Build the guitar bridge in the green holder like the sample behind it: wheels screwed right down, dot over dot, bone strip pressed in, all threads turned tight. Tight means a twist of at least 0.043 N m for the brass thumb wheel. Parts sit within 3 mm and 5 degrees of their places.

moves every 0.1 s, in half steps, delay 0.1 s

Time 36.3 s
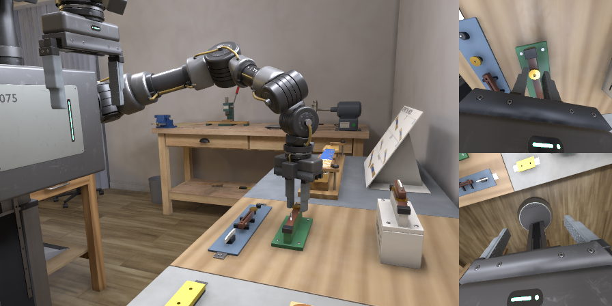C511 R443506380500600500462500408110e385419345 L540574439500600500577500436029e498483481

L500500500500370500500
L500500500500368500500
L500498500500366500500e502512505
L500500500500366500500e501504498
L500500500500366500500e500500500
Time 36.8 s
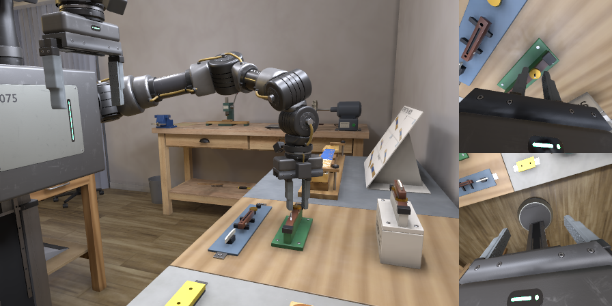C511 R443506380500600500462500408110e385420345 L540574439500600500596500528029e499488483

L500498500500366500500e500500500
L500498500500368500500e500500500
L500500500500366500500e500500500
L500500500500366500500e500500500
L500500500500366500500e498494499
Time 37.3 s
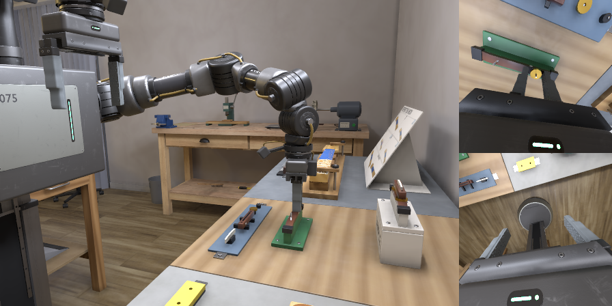C511 R443506380500600500462500408110e386419345 L540574439500600500517500599029e499488482

L500500500500366500500e499496497
L498498499500366500500e500500500
L498500499500366500500e500500500
L500500500500368500500e500502500
L500500500500366500500e501504498
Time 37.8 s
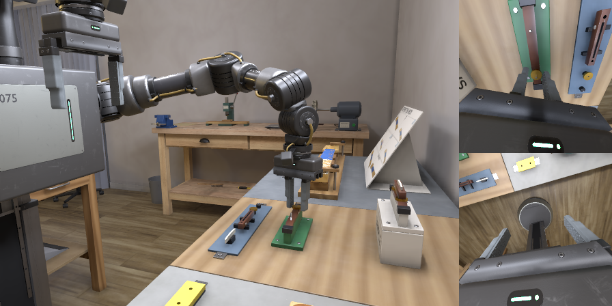C511 R443506380500600500462500408110e385419345 L540574439500600500418500557029e499488482

L500500500500368500500e501502498
L499500502500366500500e501500498
L500498500500368500500e500500500
L500498500500366500500e500502500
L500500500500366500500e498496499
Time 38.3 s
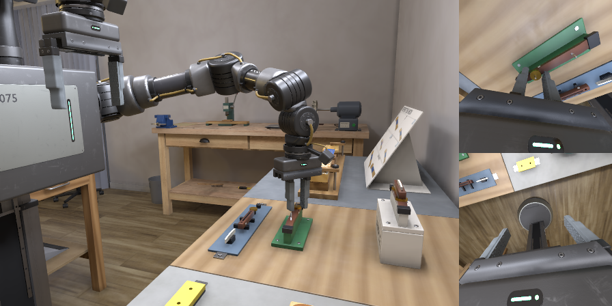C511 R443506380500600500462500408110e386419345 L540574439500600500413500451029e499488482

L498500499500366500500
L498498499500394500500
L500500500500440500500
Le500500500
hold
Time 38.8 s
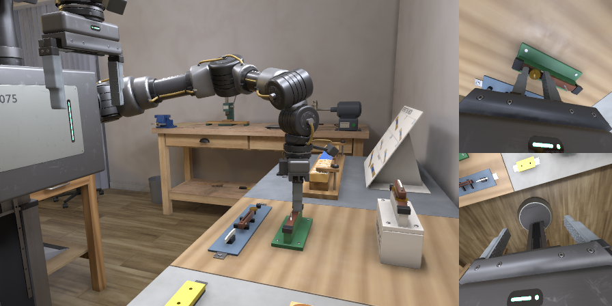C511 R443506380500600500462500408110e385420345 L540574439500600500487500401029e499490482

hold
L498500499500502500488
hold
hold
hold
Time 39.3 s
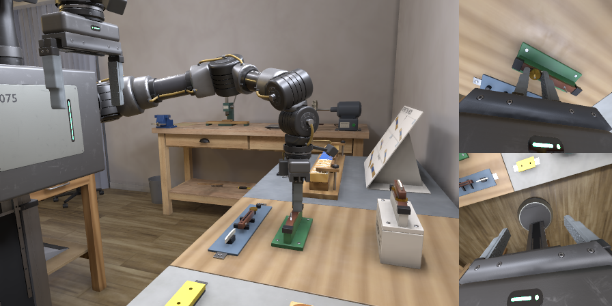C511 R443506380500600500462500408110e386420345 L540574439500600501488501401021e499489482

L501500498500508500500
L501500498500550500495
L501500498497596501500
L501500498498626499500e495474496
L500500500500632500500
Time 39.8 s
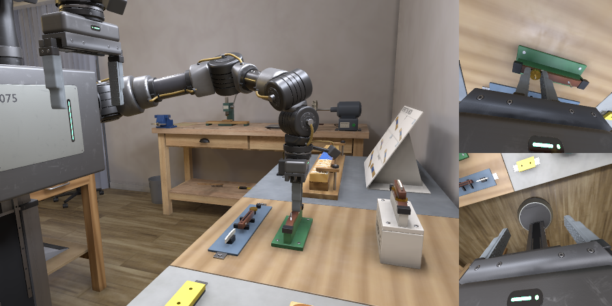C511 R443506380500600500462500408110e386419345 L540574439500600500458500409021e499488482

L500500500500632500500
L500500500500634500500e497488497
L500498500500634500500e498494499
L502498501501634498500e500500500
L502498501501632498500e501500498
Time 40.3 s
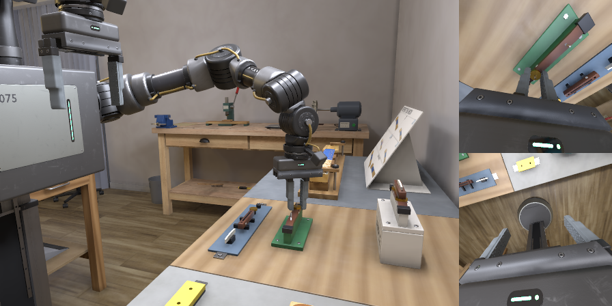C511 R443506380500600500462500408110e385420345 L539574439500600500400500499021e498484481

L502498501500632500500e500500500
L503498499500632500500e500500500
L503498499498634499500e501502503
L503498499498634499500e501502504
L503498499498634499500
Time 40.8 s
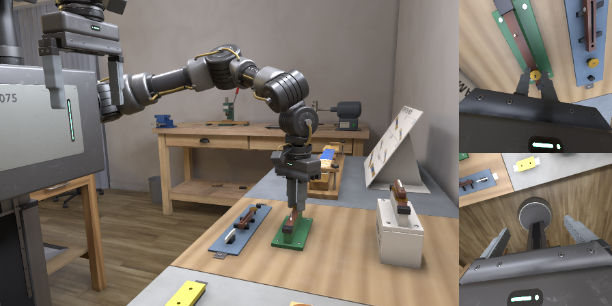C511 R443506380500600500462500408110e386419345 L539574439499600500455499589021e498484481

L503498499499634497500e500496500
L503498499499634497500e501500504
L503498497498634499500e502506501
L503498497498632499500e500500500
L503498497498634499500e500498500
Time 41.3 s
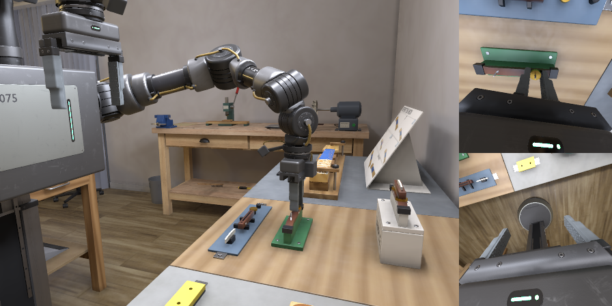C511 R443506380500600500462500408110e386420345 L539574439500600500561500579021e498484481

L501498498498634499500e500498500
L501498498500632500500e500502500
L501498498500632500500e500502500
L503500499500634500500e499498497
L503498499498626499500
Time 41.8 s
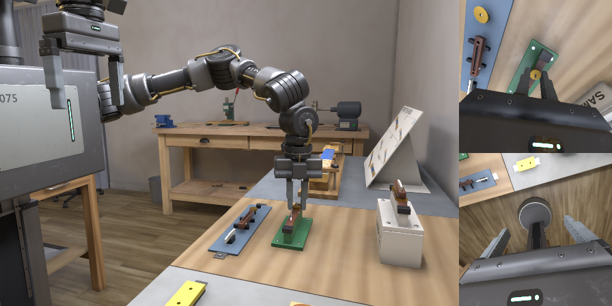C511 R443506380500600500462500408110e386419345 L539574439500600500598501480021e498484481

L503498499498584499500
L501498498500536500500
L501500498500508500500
hold
hold
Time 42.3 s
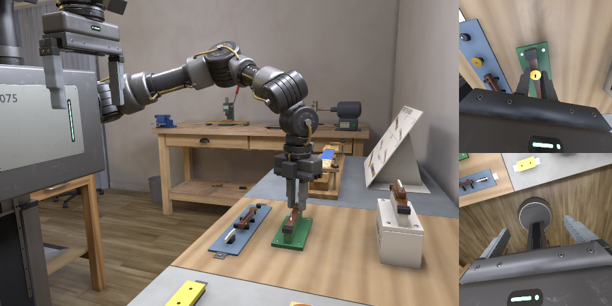C511 R443506380500600500462500408110e385420345 L540574439500600500569500428021e498482480

L501500498500498500510
L501500498500498500508
hold
hold
L500500500
hold
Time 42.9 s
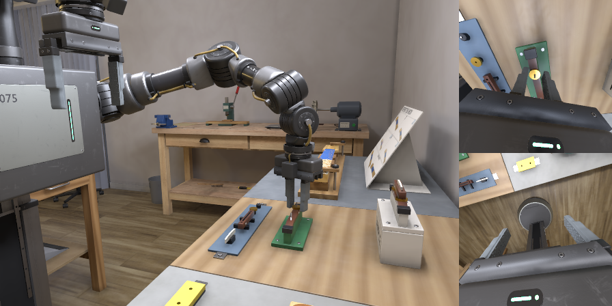C511 R443506380500600500462500408110e385420345 L540574439500600500569500428029e498482480

L500498500500474500500
L500500500500426500500
L500500500500386500500
L500500500500368500500
L500498500500366500500
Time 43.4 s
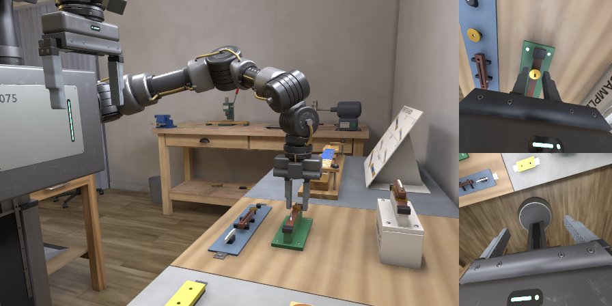C511 R443506380500600500462500408110e385420345 L540574439500600500596500472029e498485481

L499500502500366500500e504516506
L500500500500368500500e501502504
L500500500501368498500e500498500
L498498499500366500500e500498500
L498500499500366500500e500500500
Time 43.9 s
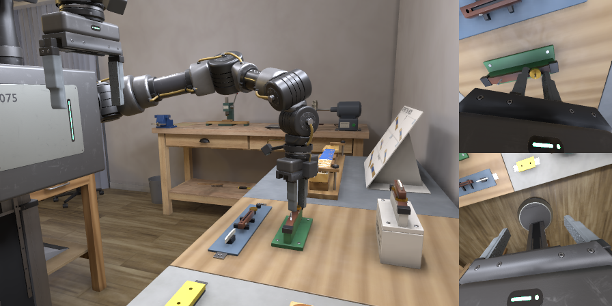C511 R443506380500600500462500408110e386419345 L540574439500600500567500575029e499488482

L500500500500366500500e501502498
L500500500500366500500e501502498
L500500500500366500500e501502498
L500498500500368500500e499496496
L500500500500366500500e501502498
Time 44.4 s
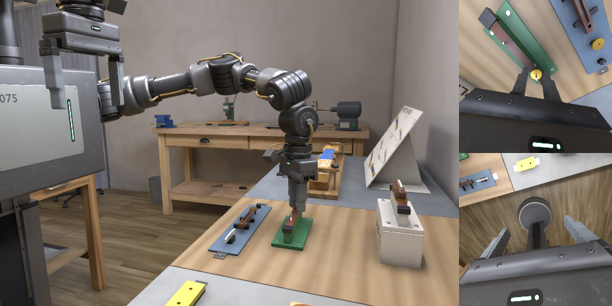C511 R443506380500600500462500408110e385420345 L540574439500600500462500592029e499488483

L500498500500366500500e499496497
L500500500500366500500e500502500
L500498500500366500500e501502498
L498500499500366500500e500500500
L500500500500366500500e499496497
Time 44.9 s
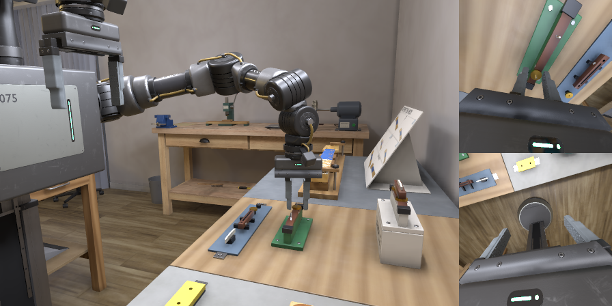C511 R443506380500600500462500408110e386419345 L540574439500600500400500494029e499488482

L500500500500366500500e499498497
L500500500500366500500e500502500
L498498499500366500500e499498502
L499500502500366500500
L499500502500394500500e501508503
